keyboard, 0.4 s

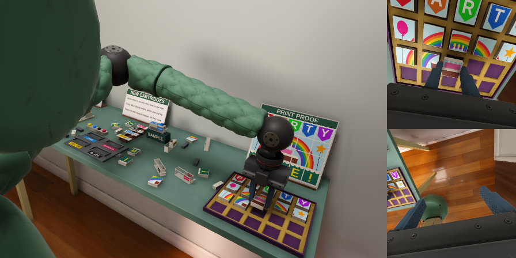R 588 217 391, 0 100 0, 85 0 -52, 110. L 219 466 555, 0 100 0, 84 0 -54, 35. Base. Camera 511, 3 42 91, 100 -7 0

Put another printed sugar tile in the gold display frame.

R> a1 L> d1 s1 x5
